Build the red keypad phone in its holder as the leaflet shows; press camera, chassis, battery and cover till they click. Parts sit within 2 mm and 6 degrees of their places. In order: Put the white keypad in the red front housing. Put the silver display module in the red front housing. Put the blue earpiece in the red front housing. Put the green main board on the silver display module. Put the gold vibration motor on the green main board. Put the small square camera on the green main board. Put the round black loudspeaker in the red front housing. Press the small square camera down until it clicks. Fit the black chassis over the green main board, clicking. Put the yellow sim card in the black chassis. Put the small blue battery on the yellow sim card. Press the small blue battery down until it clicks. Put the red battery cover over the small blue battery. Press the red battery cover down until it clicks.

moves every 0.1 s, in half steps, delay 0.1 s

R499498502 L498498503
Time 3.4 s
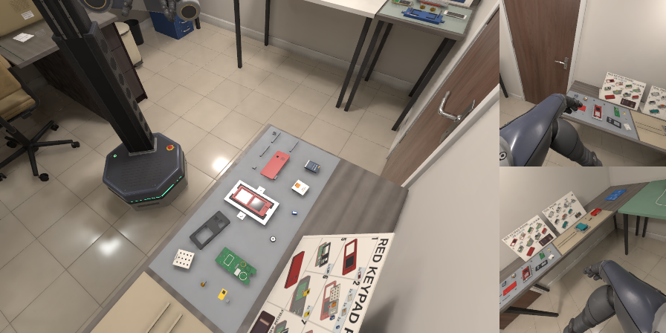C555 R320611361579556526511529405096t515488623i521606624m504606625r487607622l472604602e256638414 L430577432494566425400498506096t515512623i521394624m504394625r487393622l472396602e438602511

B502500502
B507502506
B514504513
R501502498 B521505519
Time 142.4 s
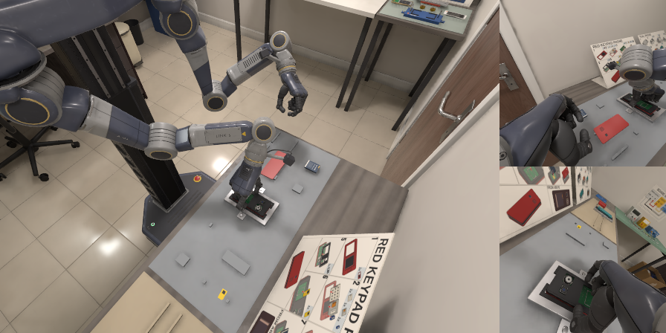C555 R499678344508600495442500419030t517516609i517578608m507545563r490543556l478542551e434638370 L529649409476585453432520571006t518468606i518438608m506457574r490460566l479461559e463655441

Rt500499500i500501501
Rt500498502i500503504
hold
Ri500502503
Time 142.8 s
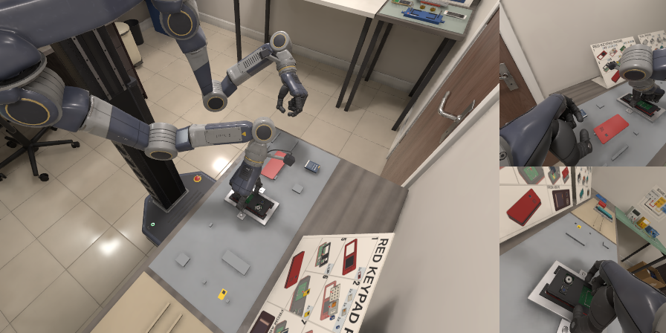C555 R499678344507600495442500419032t517515610i516580610m507545563r490543556l478542551e434638370 L529649409476585453432520571006t518468606i518438608m506457574r490460566l479461559e463654441

Rt500502497i500496496m500499511r500497510l501497509
Rt500504496
Ri500496496
Rt499502501i500497501r500500502l500500502
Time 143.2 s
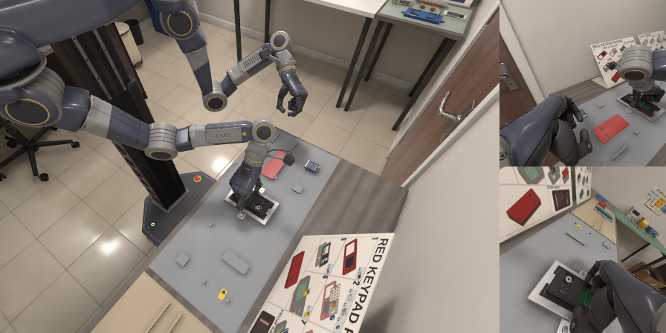C555 R499678344507600495442500418030t517516608i516578608m507543573r490540565l479539559e434638370 L529649409476585453432520571006t518468606i518438608m506457574r490460566l479461559e463654441

Rt499502502i500496501m500500499r500500499l500500499
R498496499t500505499i501494498m500500498r500500498l500501498
R498494499m500500497r500500498
hold
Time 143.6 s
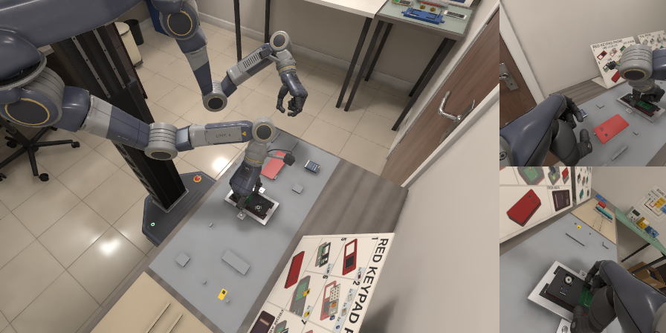C555 R499678344507600495442500419030t516516609i516578609m507544573r490540564l478539558e434638370 L529649409476585453432520571006t518468606i518438608m506457574r490460566l479461559e463654441

Ri500495498l501500499
Rt500506498i500494498r500500499
hold
Rt500508498i501493498m500500499r500501499l500500499
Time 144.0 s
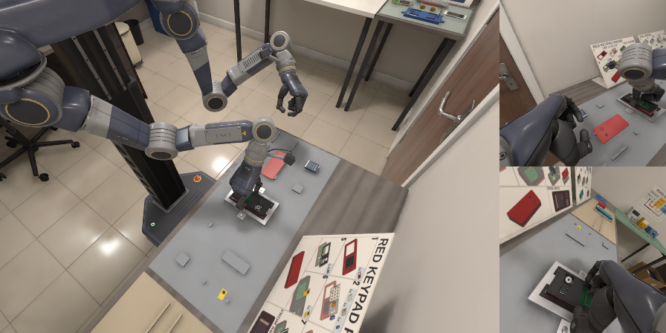C555 R499678344507600495442500419030t516516608i516578608m507544571r490540563l479540557e434638370 L529649409476585453432520571006t518468606i518438608m506457574r490460566l479461559e463654441

hold
Rt500509498i501491498r500501499
R496502499
R496504499t500507498i501492498m500500499
R497504501t500503499i500497499
Rt500499501i500501501m500500501
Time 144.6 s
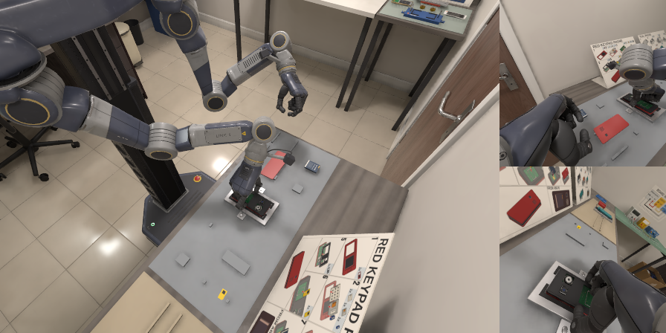C555 R499678344507600495442500418030t516516608i516579608m507544569r490541562l479540556e434638370 L529649409476585453432520571006t518468606i518438608m506457574r490460566l479461559e463654441

Rt499498503i499502504m500500501
Rt500497504
Rt500498503
R498498499t500499502i500500501
R498490499
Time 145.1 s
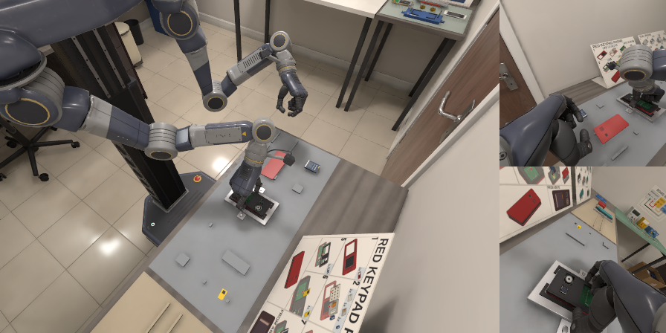C555 R499679344507600495442500418034t516513611i515581612m507544570r490541562l479540556e434638370 L529649409476585453432520571006t518468606i518438608m506457574r490460566l479461559e463654441

R497482501
R497476501r500500501
R496476499m500500502r500500502l500500502
R497484498i500501500m500500503r500499503
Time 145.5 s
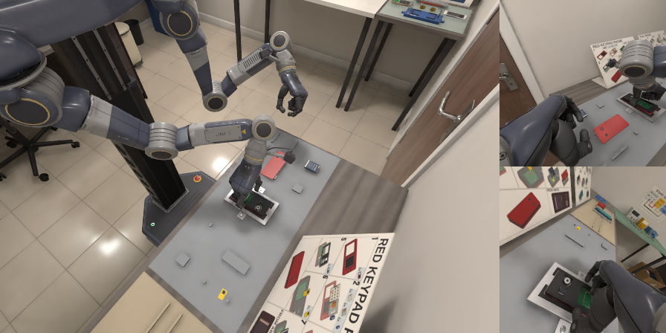C555 R499675344507600495442500418034t516513612i515581612m507544570r490541562l479540556e434638371 L529649409476585453432520571006t518468606i518438608m506457574r490460566l479461559e463654441

Rr500500502
Rt499499499m500500502r500500502l500500501
Rr500500501
R498502499502500501500l500500501
R499510497509498511500
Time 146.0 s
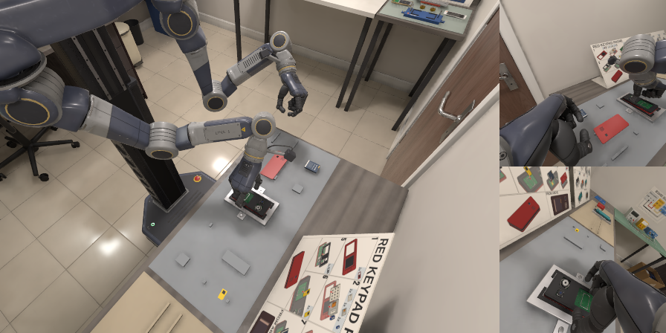C555 R499673344507600495442500418035t515512611i515582612m507544574r490541565l478540559e435638371 L529649409476585453432520571006t518468606i518438608m506457574r490460566l479461559e463654441

R502518494517494521500
R502520497513496516500l501499501
R498516499
hold
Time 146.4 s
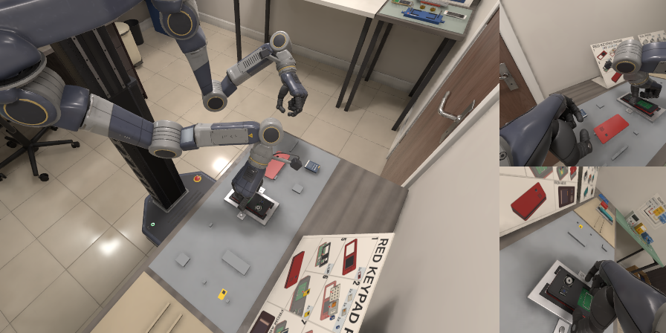C555 R500677344496600503444501417036t515512611i515582612m507544574r490541566l478540559e439634369 L529649409476585453432520571006t518468606i518438608m506457574r490460566l479461559e463654441

R496502499
hold
hold
R498498499t501504495i501496495
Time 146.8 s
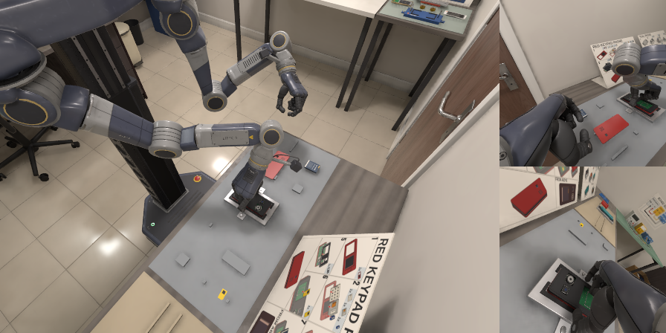C555 R499678344496600503444501417036t515512611i515582612m507544574r490541566l479539560e439634369 L529649409476585453432521571006t518468606i518438608m506457574r490460566l479461559e463654441

Rt501505495i501495495
Rt501505496i501495496
Rt501501499i501496499
Rt500501500i500498500
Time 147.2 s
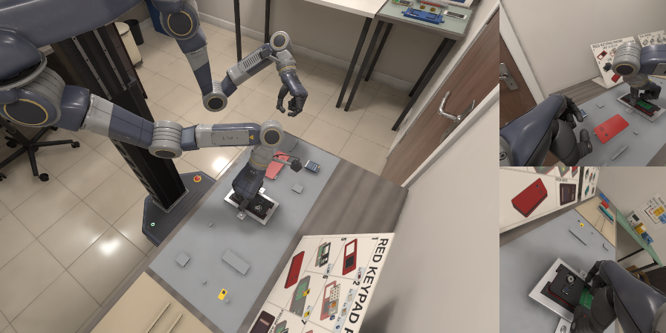C555 R500678344496600504444501417030t516516607i516578608m507544574r490541566l479539560e439634369 L529649409476585453432520571006t518468606i518438608m506457574r490460566l479461559e463654441

Rt500503499i500497499m500500499r500500499l500501498
Rt500506499i500495499m500500497r500500497l500500497
Rt501507499
Rm500500497r500500497l501500497
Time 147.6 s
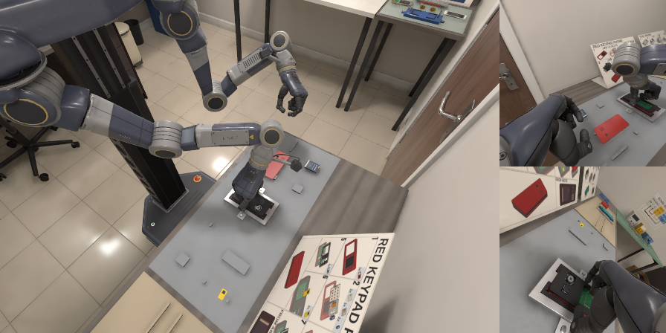C555 R500678344496600503444501417029t516516608i516576607m507544573r490541565l479539558e439634369 L529649409476585453432520571006t518468606i518438608m506457574r490460566l479461559e463654441

R499500497498500499500m500500497r500500497
R501502496t500507498m500500497l501501498
R501502496499500497500m500500497r499500497l500500498
R500502493
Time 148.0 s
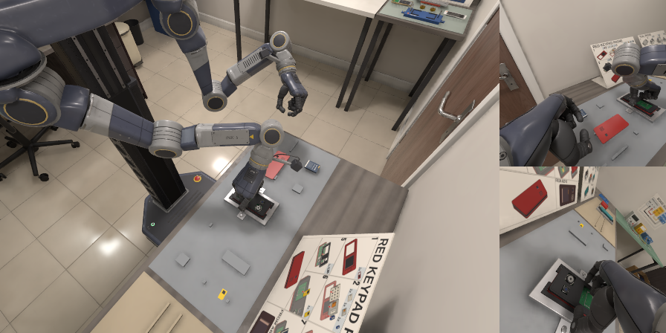C555 R500678344496600503444500417029t516516608i516576607m507544569r491540561l480539555e439634369 L529649409476585453432521571006t518468606i518438608m506457574r490460566l479461559e463654441

R501504496m500500497r500500497l500500498
R501504498
R499506497
R498506496i501494499m500501497r500501498l500501498
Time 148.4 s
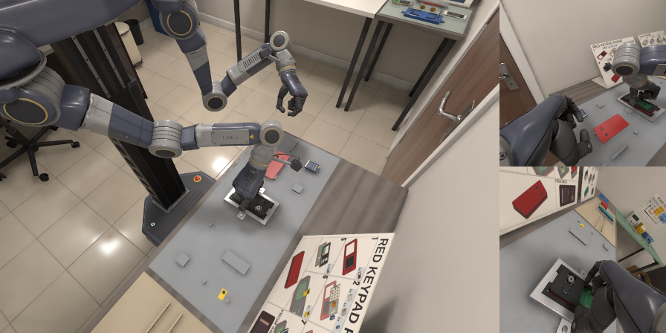C555 R500678344497600502444500417029t515516608i516577607m507544566r490540558l479540553e439634369 L529649409476585453432521571006t518468606i518438608m506457574r490460566l479461559e463654441

hold
R498506496
Rt502506498r499502499l500501499
hold
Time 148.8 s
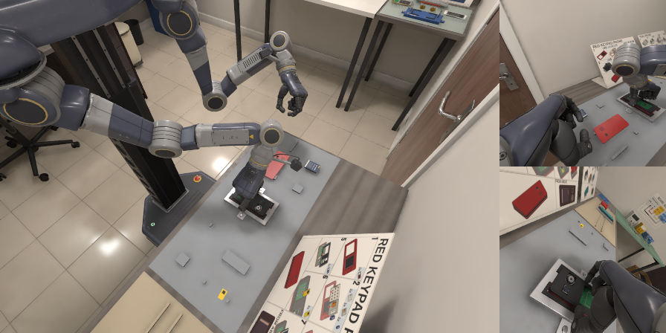C555 R500678344497600502444500417029t515516608i516576607m507545563r490542556l478541551e439634369 L529649409476585453432521571006t518468606i518438608m506457574r490460566l479461559e463654441

Rt502509498i501492499m500500501l500501500
R497502498t503517495i503484495m500500502r500500501l500500501
R494500498t502517495i502485495m500500501
Rt501506499i501495499
R497500498t499499500i499501500m500500499r500500499l500500499
Rt499495504i498511504
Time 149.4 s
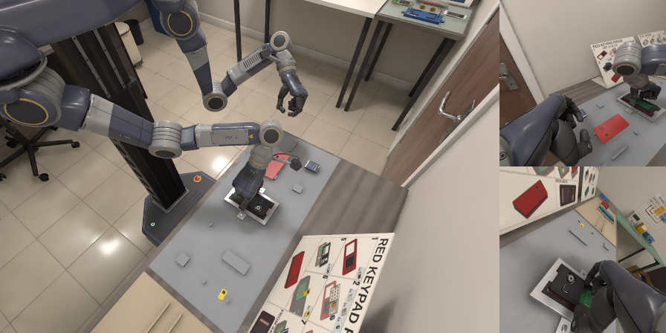C555 R500678344498600503444501417022t516519607i518567604m507545564r490542557l478541552e439635369 L529649409476585453432520571006t518468606i518438608m506457574r490460566l479461559e463655441

Rt499496505i498510505m500500499
hold
Rt498499501i499504503l501500501
Rr500500501
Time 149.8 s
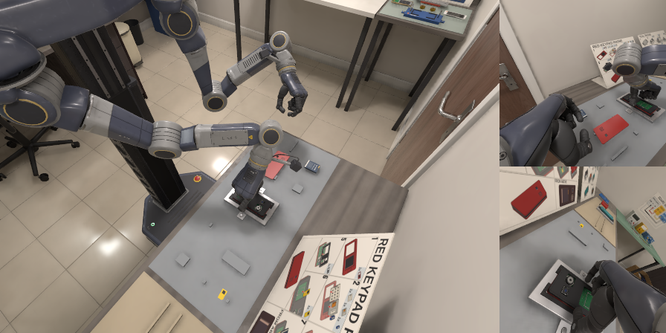C555 R500678343498600503444501417033t515514612i515579610m507545563r490542556l478541551e438635369 L529649409476585453432520571006t518468606i518438608m506457574r490460566l479461559e463654441

Rt499501499
R497490501t501501499
R496482499
R497476501t501500500i500500501m500499503r500499502l500499501e503492509
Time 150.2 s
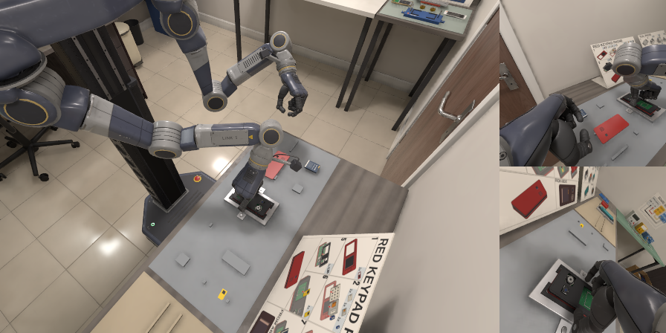C555 R500678344497600503444501417034t513514611i515581611m507545563r490542557l478541552e439635369 L529649409476585453432520571006t518468606i518438608m506457574r490460566l479461559e463654441

R497476501t501499500m500499507r500497503l500498504e504490512
R497484501t501498501m500498507r500499506l500499503
Rm500500506r500499505l501498503
Ri500501500m500500505l501499504
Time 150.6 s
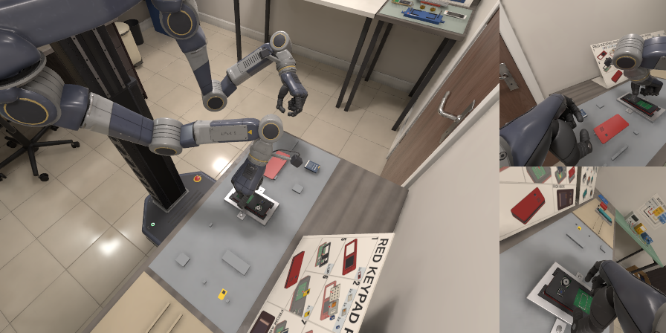C555 R500673344498600503444501417034t515513611i515581612m507543569r490540560l478540554e439634371 L529649409476585453432520571006t518468606i518438608m506457574r490460566l479461559e463654441

Rr500500502
Rr500500502
Rr500500502l500500502
R496490495498500499500r500500502e500498507
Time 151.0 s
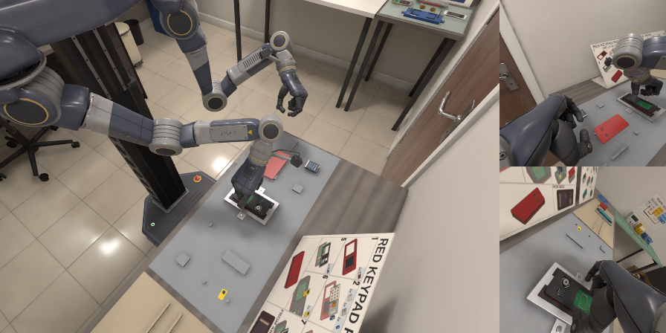C555 R500673344497600503444501417035t515512612i515582612m507543574r490540564l479539558e439634371 L529649409476585453432520571006t518468606i518438608m506457574r490460566l479461559e463654441

R496474488498498496500e499496516
R490466472497498493500t501508494i501491495e492500519
R481468446494498491500t502512494i502488495e486506517
R475476423492498490500i502489496e483508515
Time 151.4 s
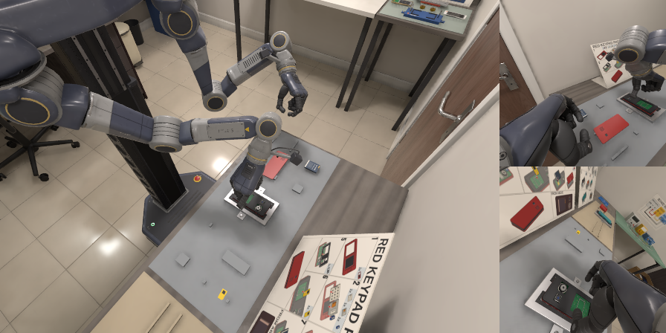C555 R499669340500600501445501417033t515514611i515580611m507543574r490540566l479539560e438633374 L529649409476585453432520571006t518468606i518438608m506457574r490460566l479461559e463654441

R473484411492498490500t500503499i500499499e485512504
R471492408492498490500t500504499i501495498m500500499r500500499l500501499e486520485
R472500406492498490500t500498500i500498500m500500501r499500500l500501500e485524473
R472504406492498490500t501500500r500500501
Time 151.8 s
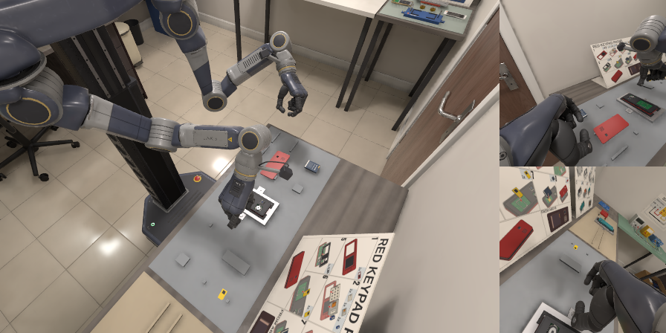C555 R494665322508600496446501416019t516523606i517571607m507543574r490540566l479539559e434637374 L529649409476585453432520571006t518468606i518438608m506457574r490460566l479461559e463654441

R473506409492498490500t500502499i500497500m500500501r500501500
R473510409494498491500t501512497i502489496m500500497r500500498l501500498
R473516409494498491500t500502500i500498500m499500500r500500499l501500500
R473522411492498490500i499503501r500500501
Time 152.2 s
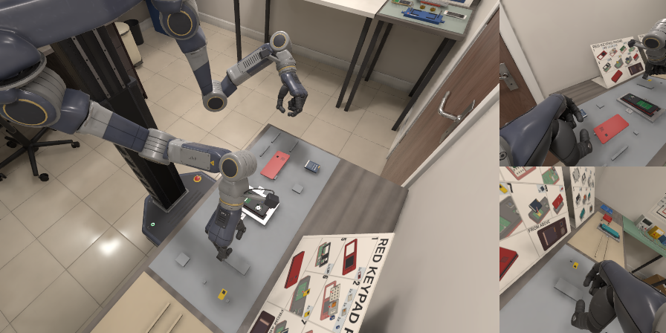C555 R489667301515599492448501415012t517527605i518565606m507543574r490541566l479540559e431641367 L529649409476585453432520571006t518468606i518438608m506457574r490460566l479461559e463654441

R476526418492498490500m500500502
R478532429493498488500r500500501
R481534443495498489500
R485534458496498492500
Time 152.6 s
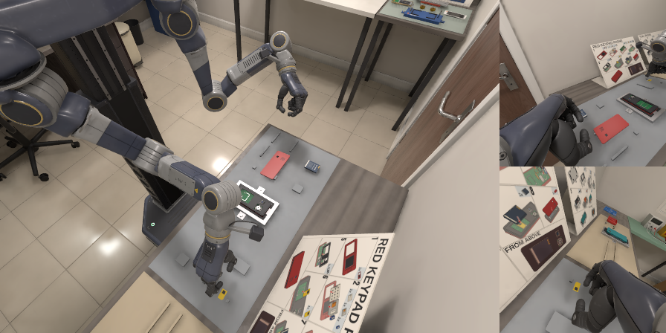C555 R484673283522597488449501414014t517526606i517568607m506543574r490540566l479539559e427645361 L529649409476585453432520571006t518468606i518438608m506457574r490460566l479461559e463654441

R491532474495498494500
R492522487496500495500
R495508497
R497502501
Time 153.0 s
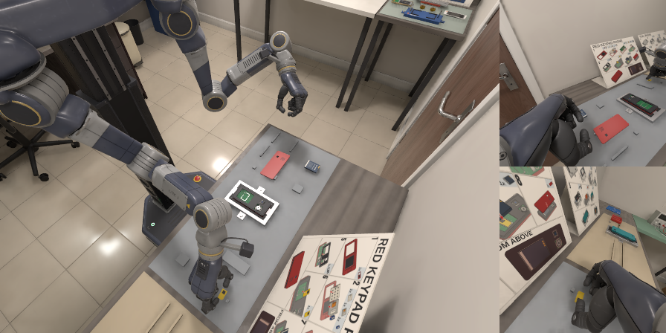C555 R482679276527595485450501413015t517526606i517568607m506543574r490540566l479539559e423647359 L529649409476585453432520571006t518468606i518438608m506457574r490460566l479461559e463654441

hold
hold
R498512499500498500500
R498522499
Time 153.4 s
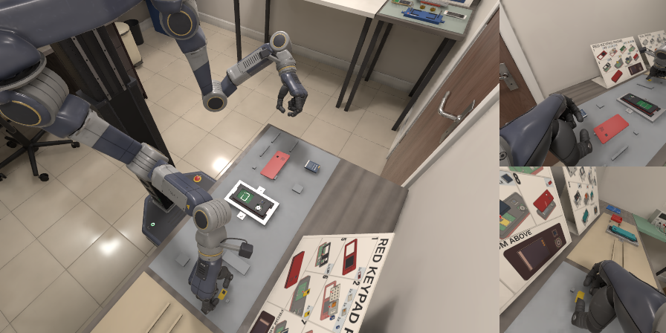C555 R482680276527595485450500413015t517526606i517568607m506543574r490540566l479539559e423647359 L529649409476585453432520571006t518468606i518438608m506457574r490460566l479461559e463654441

R498524499
R497518501
R497510501
hold
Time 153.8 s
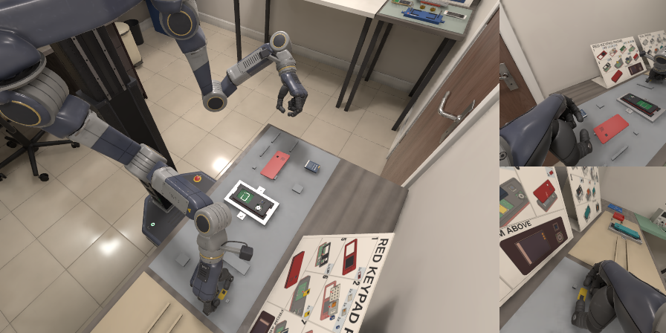C555 R482685276527595485451500413015t517526606i517568607m506543574r490540566l479539559e422648358 L529649409476585453432520571006t518468606i518438608m506457574r490460566l479461559e463654441

Rt500504501i500496501
hold
Ri500495500
Rt500504500i501495500
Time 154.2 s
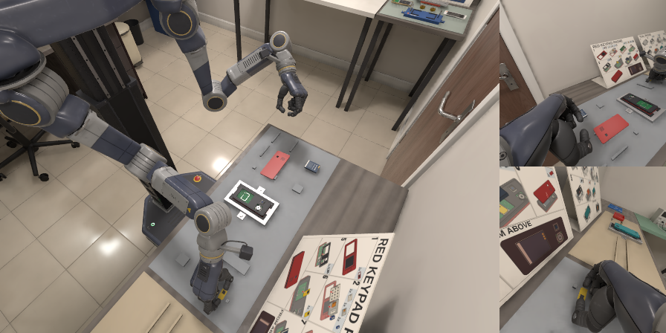C555 R482684276527595485451500413011t517528607i517565608m506543574r490540566l479539559e422648358 L529649409476585453432521571006t518468606i518438608m506457574r490460566l479461559e463654441

Ri501495500
Rt500500499i500498499m500500499r500500499
Ri500498498m500500497r500500497l500500498
R498498499
R497490501m500500497r500500497l500500497
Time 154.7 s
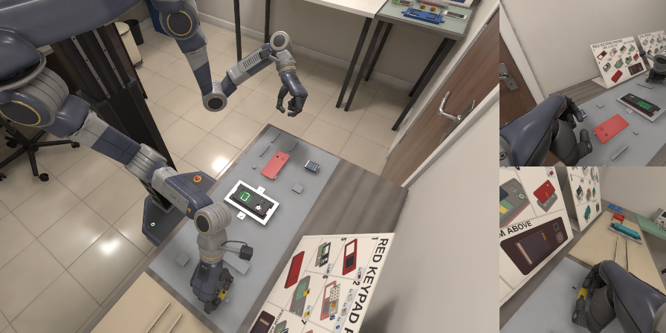C555 R482684276527595485451501413011t517528606i518564608m506543573r490540565l479540558e422648358 L529649409476585453432520571006t518468606i518438608m506457574r490460566l479461559e463654441

R497482501t500501499m500500497r500500497
R497480501
R497486501
R500494500
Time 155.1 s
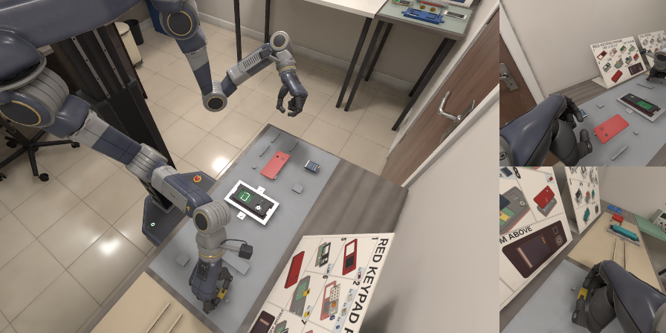C555 R482681276527595485451500413011t518528606i518564608m507543569r490540562l479540556e422648358 L529649409476585453432520571006t518468606i518438608m506457574r490460566l479461559e463654441

Rm500501499r500501499l500501499
hold
R498496503
R500484514
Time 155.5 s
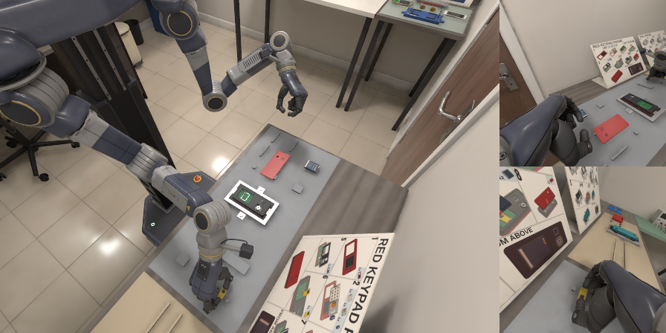C555 R482681276527595485451500413011t518528606i518564608m507544568r490541561l479540555e423648358 L529649409476585453432520571006t518468606i518438608m506457574r490460566l479461559e463654441

R502472528500502500500
R507468551
R510470570500502500500
R513474584
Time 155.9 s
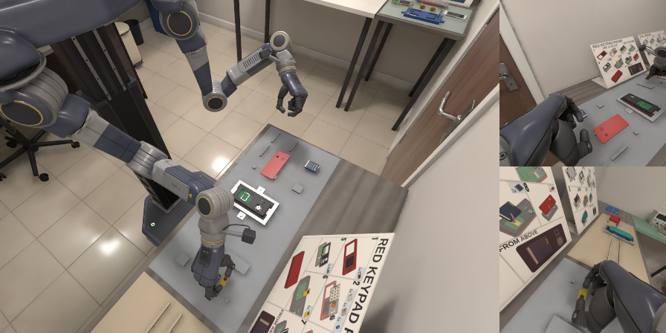C555 R484675284527595485450500413011t518528606i518564608m507544568r490541561l479541555e422648361 L529649409476585453432520571006t518468606i518438608m506457574r490460566l479461559e463654441

R516478591500504500500
R514486592
R513490594502502501500
R515492595502502501500
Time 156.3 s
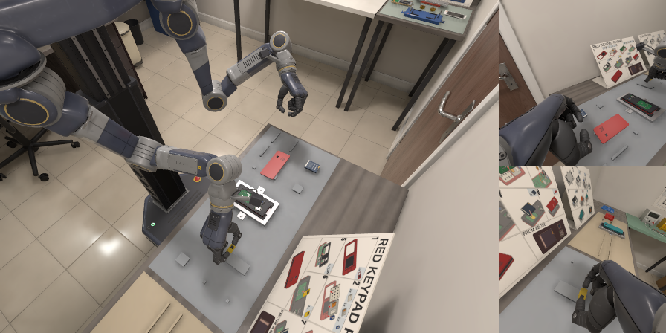C555 R487671304527595484448500414011t518528606i518564608m507544568r490541561l479541555e419648366 L529649409476585453432520571006t518468606i518438608m506457574r490460566l479461559e463654441

R515496595
R515500595502504501500
R514504592e506486533
R515508588501502498500e506486533
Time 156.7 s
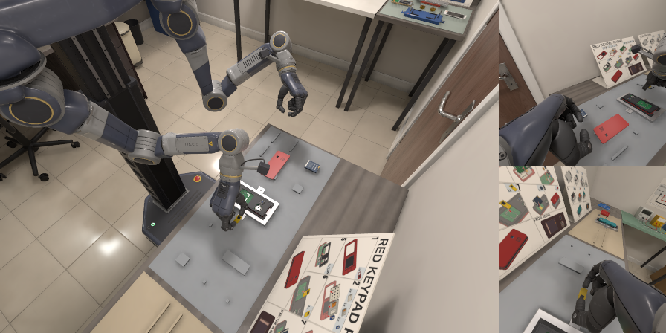C555 R491671326526595483446500416011t518528606i518564608m507544568r490541561l479541555e419647372 L529649409476585453432520571006t518468606i518438608m506457574r490460566l479461559e463654441

R512512581501502498500
R510514570500502500500
R508518556502502501500
R504522537
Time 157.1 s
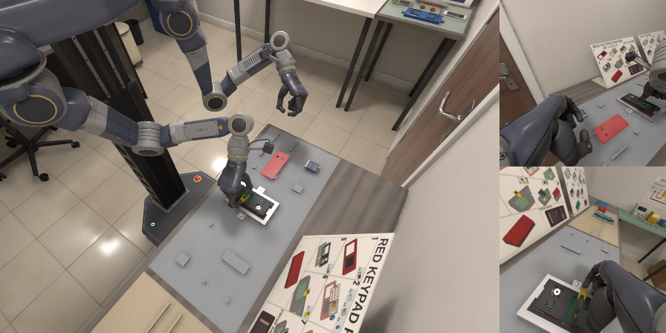C555 R495674343526595483445500417011t518528606i518564608m507544568r490541561l479541555e420644378 L529649409476585453432520571006t518468606i518438608m506457574r490460566l479461559e463654441

R502524518
R498514506
R497504501
hold
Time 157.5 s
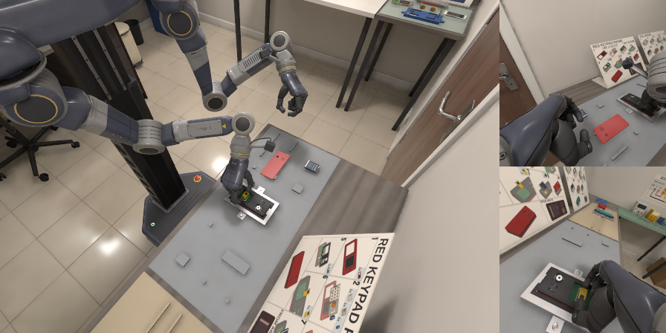C555 R495678346526595483444500417011t518528606i518564608m507544568r490541561l479541555e420643379 L529649409476585453432520571006t518468606i518438608m506457574r490460566l479461559e463654441

hold
R497498501495500494500
R497500501491500489500
R497502498
R497504498
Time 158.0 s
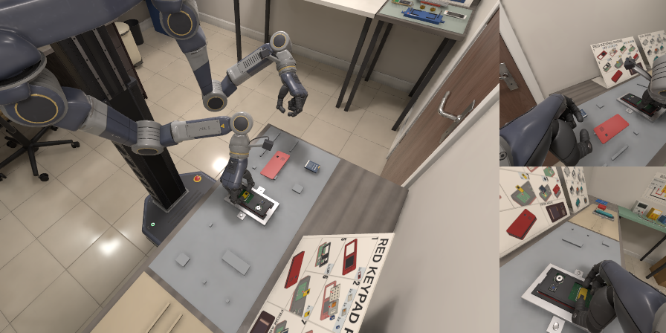C555 R495678347530593480444500417011t518528606i518564608m507544568r490541561l479541555e418645379 L529649409476585453432520571006t518468606i518438608m506457574r490460566l479461559e463654441

hold
R498504499
hold
hold
